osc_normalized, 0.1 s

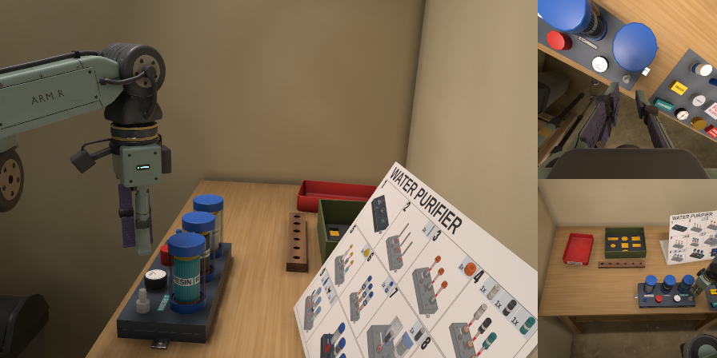R 490 -160 155, 1 0 -100, 26 -96 0, 26. Base. Camera 530 -863 459, 20 94 -29, 98 -20 4

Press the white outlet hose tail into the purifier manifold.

[-0.001, -0.001, 0.079, 0.002, 0.005, 0.000, -0.11, 0.000, 0.000, 0.000]
